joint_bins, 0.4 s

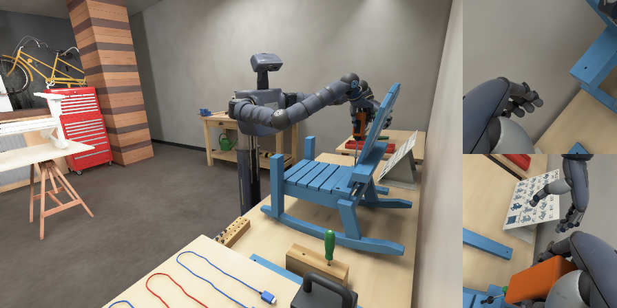R joints 83 8 -54 68 86 -84 -32, 591 58 439, 8 2 -100, 7 100 2, 37, tips 16 20 124, 22 71 125, 5 74 125, -13 65 121, -27 68 109. L joints 86 54 -71 102 67 -76 40, 599 242 398, 0 0 -100, -99 13 0, 73, tips 15 -3 124, 21 -91 126, 4 -91 125, -13 -91 121, -28 -93 108. Torso joints 722. Base. Camera 1036 -1052 664, -75 59 -30, 63 77 -7

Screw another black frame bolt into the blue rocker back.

126 128 127 128 127 130 127 59 128 128 128 128 128 128 128 128 128 128 128 128 128 128 128 128 128 128 128 128 128 128 195 128 128 128 128 128 128 128 128 128 128 128 128 128 128 128 128 128 128 128
